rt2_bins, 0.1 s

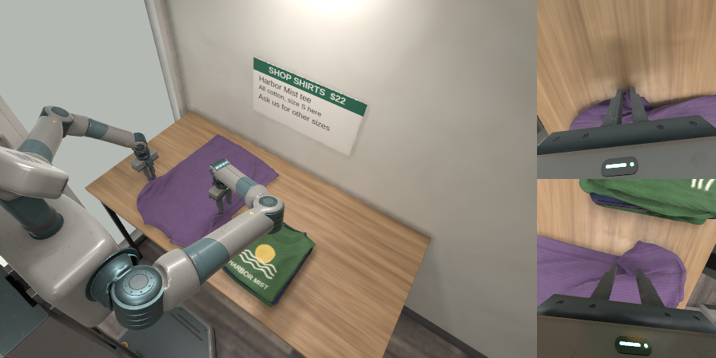R 601 -1 122, 0 1 -100, -100 0 0, 46. L 563 473 14, -1 0 -100, 100 -1 -1, 17. Base. Camera 31 -583 1319, 53 33 -78, 57 -82 4

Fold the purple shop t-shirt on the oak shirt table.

0 128 128 128 128 128 128 163 128 128 128 128 127 128 236 128 128 128
